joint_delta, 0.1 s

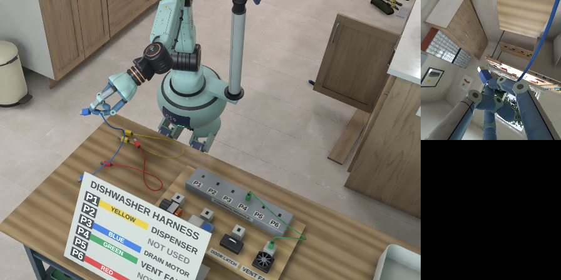R joints -20 1 91 -69 48 -7, 598 29 366, 79 -42 -45, 47 88 0, 12, tips 0 28 101, 8 -1 142, -5 -1 141. Torso joints 152. Base. Camera 1374 736 1333, -64 -26 -72, -46 88 9

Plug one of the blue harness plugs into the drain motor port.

R451508524511497685509t500500501i480498487m520498487
